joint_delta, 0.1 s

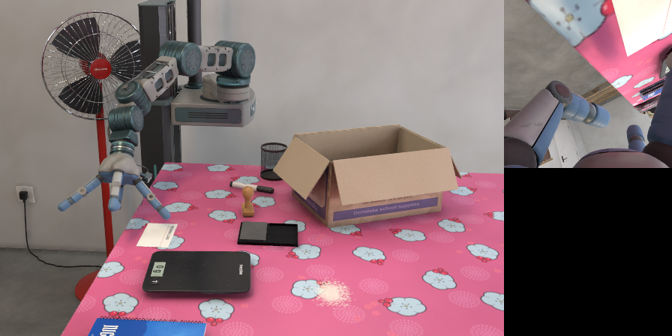R joints 71 49 74 49 -22 18 -29, -114 -793 46, 2 -67 -74, 22 -72 66, 55, tips 0 19 130, 124 0 138, 0 93 157, -124 0 138. Torso joints 574. Camera 296 -2091 658, -6 94 -34, 100 6 1

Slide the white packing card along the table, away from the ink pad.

R511487533489505477493491t500509490i500500500m500501500r500500500
